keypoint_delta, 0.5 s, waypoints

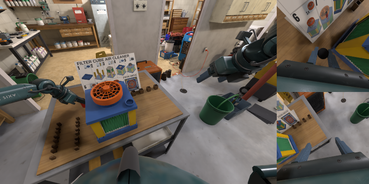R 289 220 327, -3 84 54, 100 1 5, 80. L -342 438 416, 30 87 40, 80 -1 -59, 31. Base. Head -4 41. Camera 550, 0 66 75, 100 0 0

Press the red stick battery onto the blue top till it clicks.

R500500500 L557337418460500530505500489 B500500500
